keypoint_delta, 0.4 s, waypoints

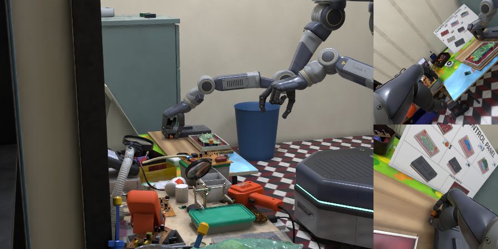R -69 553 2207, -12 99 -1, -99 -12 -4, 11, tips 15 28 125, 15 65 126, 6 43 75, -10 40 66, -22 39 60. L 278 395 1870, -31 95 0, 95 31 2, 57, tips 15 -10 124, 23 -83 125, 6 -83 125, -10 -41 66, -21 -39 59. Base. Camera 903, 0 23 97, 100 2 0

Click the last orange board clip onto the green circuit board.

R500501500489498500511501501t499508500i501490500m500500500r500500500l500500500 L500500500504501500496499500t500500500i500500500m500500500r500500500l500500500 B500500500
